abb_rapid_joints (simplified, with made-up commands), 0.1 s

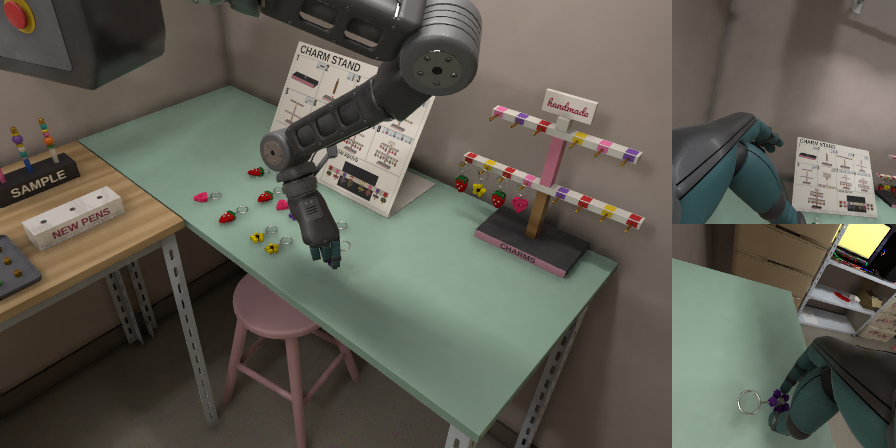R joints 49 68 -120 125 39 -84 -141, 148 -373 51, 19 -6 -98, -70 -70 -9, 15, tips 15 27 124, 15 68 125, 6 44 63, -10 42 57. L joints -53 4 40 140 109 -69 -29, 242 254 328, 15 -84 -52, -92 7 -38, 96, tips 15 12 123, 21 -106 124, 4 -106 125, -13 -107 122. Torso joints 514. Base. Camera -551 -703 724, 72 33 -61, 41 -91 0
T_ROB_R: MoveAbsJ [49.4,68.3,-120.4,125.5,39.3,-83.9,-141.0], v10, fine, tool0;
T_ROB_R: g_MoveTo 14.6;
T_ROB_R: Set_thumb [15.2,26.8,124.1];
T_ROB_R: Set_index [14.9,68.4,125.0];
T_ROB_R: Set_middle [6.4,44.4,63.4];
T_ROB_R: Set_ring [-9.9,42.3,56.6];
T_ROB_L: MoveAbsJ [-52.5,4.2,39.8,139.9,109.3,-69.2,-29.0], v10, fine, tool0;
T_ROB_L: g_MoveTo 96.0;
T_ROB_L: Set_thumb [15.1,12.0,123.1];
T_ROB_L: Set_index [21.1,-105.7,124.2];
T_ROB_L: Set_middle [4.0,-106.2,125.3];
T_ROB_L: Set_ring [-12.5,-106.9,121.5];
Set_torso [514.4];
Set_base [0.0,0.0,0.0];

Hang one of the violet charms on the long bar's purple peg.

T_ROB_R: MoveAbsJ [49.3,74.4,-121.2,126.7,28.6,-81.9,-137.1], v300, fine, tool0;
T_ROB_R: g_MoveTo 0.0;
T_ROB_R: Set_thumb [16.2,40.1,120.5];
T_ROB_R: Set_index [16.9,54.6,121.7];
T_ROB_R: Set_middle [6.4,44.5,63.3];
T_ROB_R: Set_ring [-9.8,42.0,56.8];
Set_base [-0.1,0.0,0.0];
